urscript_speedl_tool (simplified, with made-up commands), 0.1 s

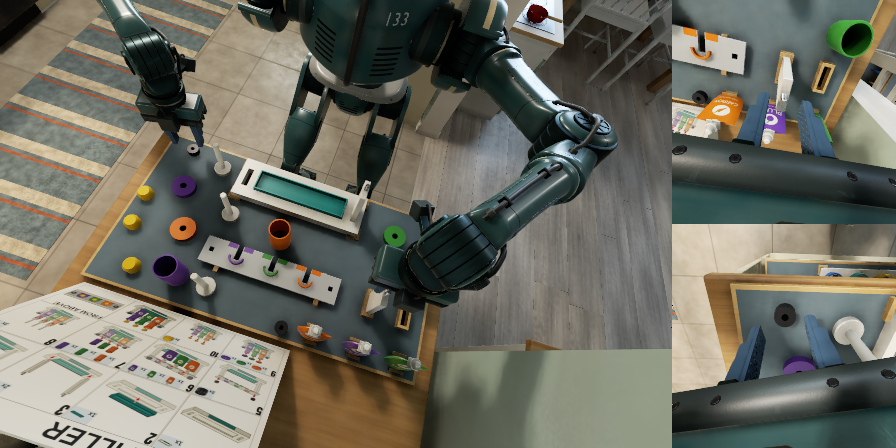R -251 597 444, 0 100 0, 100 0 -3, 44. L 164 486 97, 0 100 0, 96 0 -29, 32. Base. Camera 1416, 13 91 39, 99 -14 0

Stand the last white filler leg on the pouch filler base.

right: speedl(in_tool([0.000, 0.000, 0.000, 0.00, 0.00, 0.00]), a=5)
right: rq_move(154)
left: speedl(in_tool([0.002, -0.001, 0.121, -0.03, -0.02, 0.00]), a=5)
left: rq_move(181)
set_base([0.000, 0.000, 0.00])
